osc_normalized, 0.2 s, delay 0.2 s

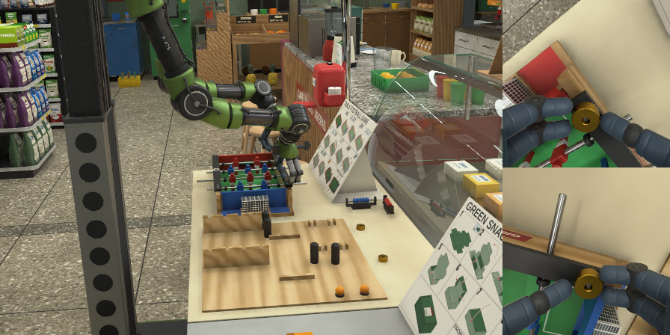R 494 -22 890, 1 -1 -100, 38 -92 1, 24, tips 0 -21 129, 12 20 130, -12 20 131. L 494 336 890, -1 0 -100, 76 -65 -1, 25, tips 0 21 129, 12 -21 131, -12 -20 130. Base. Camera 252 -1919 1559, 6 95 -31, 100 -8 -4

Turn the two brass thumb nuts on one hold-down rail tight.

[-0.002, -0.001, 0.002, 0.008, 0.006, 0.380, 0.72, 0.000, 0.024, 0.000, 0.000, -0.023, 0.001, 0.000, -0.025, 0.003, 0.001, 0.003, 0.005, 0.002, -0.004, 0.388, 0.71, 0.000, -0.018, 0.000, 0.000, 0.026, 0.001, 0.000, 0.026, 0.001, 0.000, 0.000, 0.000]
